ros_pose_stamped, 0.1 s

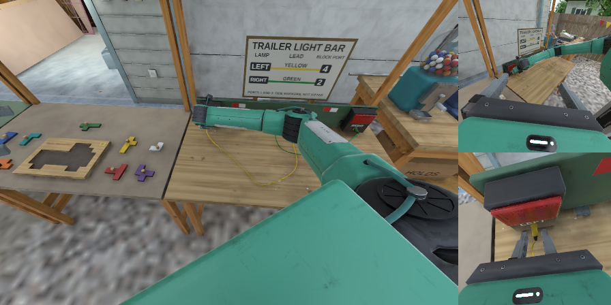R 790 -274 71, 58 -35 -74, -54 -84 -2, 30. L 555 241 431, 9 -97 -23, -99 -7 -9, 110. Base. Camera 124 -35 662, 56 -30 -77, -47 -88 0
right_pose: {position: {x: 0.7898, y: -0.2739, z: 0.0708}, orientation: {x: 0.894, y: -0.263, z: 0.351, w: 0.094}}
right_gripper: {position: 0.0299}
left_pose: {position: {x: 0.5546, y: 0.2411, z: 0.4314}, orientation: {x: 0.556, y: -0.551, z: 0.478, w: 0.398}}
left_gripper: {position: 0.1100}
base: {forward: 0.0000, left: 0.0000, turn_left: 0.000}

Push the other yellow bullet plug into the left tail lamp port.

right_pose: {position: {x: 0.7609, y: -0.2676, z: 0.0979}, orientation: {x: 0.894, y: -0.264, z: 0.351, w: 0.094}}
right_gripper: {position: 0.0459}
left_pose: {position: {x: 0.5540, y: 0.2413, z: 0.4316}, orientation: {x: 0.555, y: -0.552, z: 0.479, w: 0.398}}
base: {forward: 0.0002, left: -0.0001, turn_left: 0.000}
